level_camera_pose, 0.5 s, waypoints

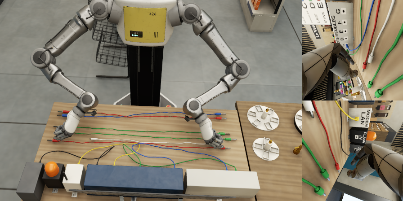R -431 1177 771, -83 56 -1, 2 0 -100, 11, tips 15 31 134, 16 70 136, 7 47 79, -11 44 71. L 375 1192 744, 82 56 -8, 10 0 100, 11, tips 15 -31 134, 17 -70 135, 7 -47 80, -11 -43 71. Base. Camera 1246, 2 76 65, 100 -3 0
R392794443417556499502500400011t500500500i500500500m500500500r500500500 L594798436582556492510500600011t500500500i500500500m500500500r500500500 B500500500

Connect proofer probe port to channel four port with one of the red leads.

R390800443417556503496500400012m500500499 L594800436583556496505500600011 B501500500
